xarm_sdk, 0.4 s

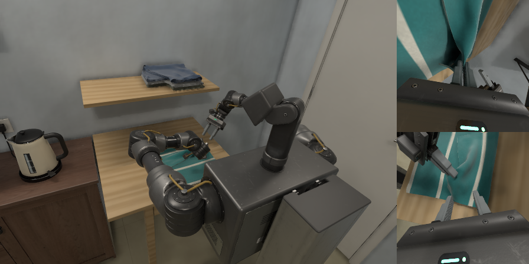R 653 -158 910, -18 62 -76, 93 36 7, 47. L 603 -84 874, 72 -41 -56, 62 0 79, 5. Base. Camera -255 422 1623, 73 -41 -54, -45 -89 7
right.set_servo_cartesian([652.9, -157.7, 909.5, 174.5, -39.8, 114.9])
right.set_gripper_position(361)
left.set_servo_cartesian([602.5, -83.9, 874.3, 125.6, 14.5, 70.6])
left.set_gripper_position(38)
base.move(0.0, 0.0, 0.0)

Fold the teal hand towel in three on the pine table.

right.set_servo_cartesian([631.9, -182.8, 917.4, 172.9, -38.4, 108.6])
right.set_gripper_position(339)
left.set_servo_cartesian([602.2, -84.1, 874.1, 125.7, 14.4, 70.7])
left.set_gripper_position(28)
base.move(-0.1, 0.0, 0.0)
